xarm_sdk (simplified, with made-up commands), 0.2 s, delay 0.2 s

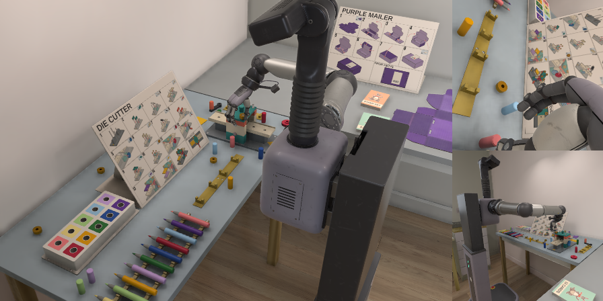R 407 -410 125, 0 0 -100, 49 87 0, 36, tips 15 13 105, 20 61 105, 6 62 106, -8 34 55. Base. Camera -212 837 1007, 38 -71 -59, -88 -47 0
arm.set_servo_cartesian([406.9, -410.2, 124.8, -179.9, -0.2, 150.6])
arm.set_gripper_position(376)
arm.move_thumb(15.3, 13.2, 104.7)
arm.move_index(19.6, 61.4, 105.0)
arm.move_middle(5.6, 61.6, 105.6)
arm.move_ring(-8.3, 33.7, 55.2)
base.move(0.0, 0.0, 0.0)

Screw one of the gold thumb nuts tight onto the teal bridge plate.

arm.set_servo_cartesian([435.0, -419.6, 125.3, -180.0, -0.1, 150.7])
arm.set_gripper_position(287)
arm.move_thumb(11.9, 21.0, 103.6)
arm.move_index(19.5, 61.5, 105.0)
arm.move_middle(5.6, 61.0, 105.2)
arm.move_ring(-8.2, 33.7, 55.3)
base.move(0.1, 0.1, 0.0)
